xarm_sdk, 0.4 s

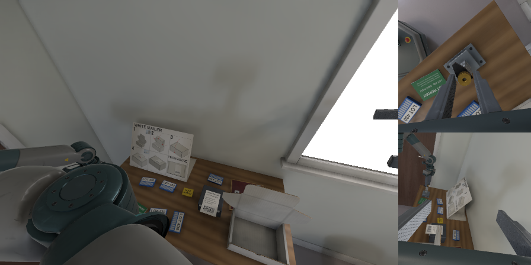R 543 -59 600, -18 93 -33, 95 25 19, 128. L 70 648 126, 1 0 -100, 7 100 0, 35. Base. Camera 114 62 782, 56 55 -62, 70 -71 0
right.set_servo_cartesian([542.7, -58.8, 600.1, 150.3, -67.7, 132.5])
right.set_gripper_position(850)
left.set_servo_cartesian([70.4, 648.1, 125.9, -179.8, 0.3, 175.8])
left.set_gripper_position(230)
base.move(0.0, 0.0, 0.0)

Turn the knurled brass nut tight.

right.set_servo_cartesian([542.6, -58.9, 600.2, 150.1, -67.8, 132.7])
left.set_servo_cartesian([70.1, 647.4, 126.1, -179.7, 0.3, 176.0])
left.set_gripper_position(124)
base.move(0.1, 0.1, 0.0)
